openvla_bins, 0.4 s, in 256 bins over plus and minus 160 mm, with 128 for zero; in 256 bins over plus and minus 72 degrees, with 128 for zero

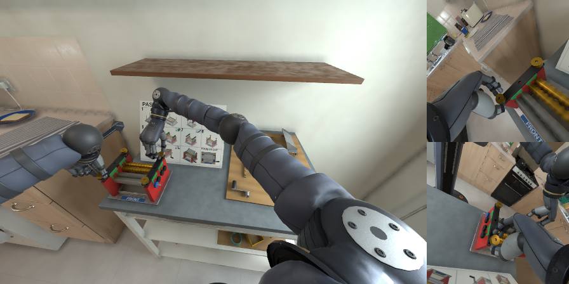R -219 45 590, -1 78 62, -36 58 -74, 24, tips 15 27 124, 24 66 125, 6 66 125, -10 40 66, -21 39 59. L -401 112 507, 0 77 63, 93 23 -28, 23, tips 15 -27 124, 24 -66 125, 7 -65 125, -10 -40 66, -22 -39 60. Base. Head -33 39. Camera 546, 0 -78 -63

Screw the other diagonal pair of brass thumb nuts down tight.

128 128 128 128 118 120 53 128 126 128 128 125 129 128 124 129 128 128 128 128 128 128 128 128 128 128 118 120 51 128 129 128 128 130 128 128 128 128 128 128 128 128 128 128 128 128 128 128 128
